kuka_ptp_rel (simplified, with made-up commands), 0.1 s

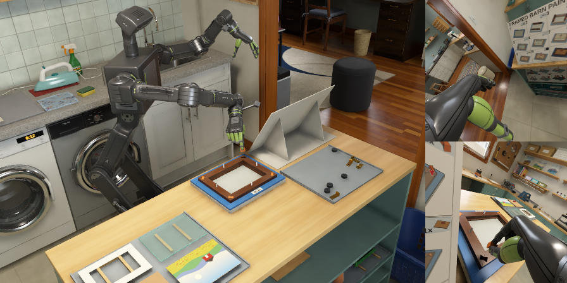R joints 92 11 -117 73 64 -110 154, 564 -200 98, 20 -32 -92, -1 -94 33, 0, tips 15 39 124, 16 56 126, 7 45 62, -10 42 56, -22 42 51. L joints 74 56 -35 101 65 -102 29, 508 341 330, 0 0 -100, -100 0 0, 96, tips 15 12 123, 21 -106 124, 4 -106 125, -13 -107 122, -28 -104 102. Torso joints 466. Base. Camera 805 -1773 1061, -20 84 -50, 98 20 -6

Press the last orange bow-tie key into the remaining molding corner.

R: PTP_REL {A1 -0.95, A2 -0.50, A3 -0.14, A4 -1.13, A5 -0.47, A6 0.54, A7 0.00}
